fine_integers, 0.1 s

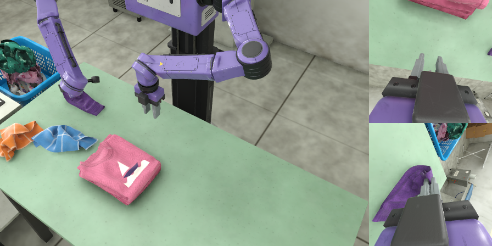R 431 -244 883, -33 -67 -67, -28 -60 75, 6. L 391 145 922, 0 0 -100, 0 -100 0, 32. Base. Camera 1020 705 1835, -54 -36 -76, -55 84 0
43112,-24450,88252,22533,-5084,-2347,602,39125,14487,92213,31408,64,-67,3238,0,0,0

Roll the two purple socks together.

43175,-26896,88328,22462,-4774,-2207,567,39108,14497,92207,31411,63,-72,3238,1,0,-3
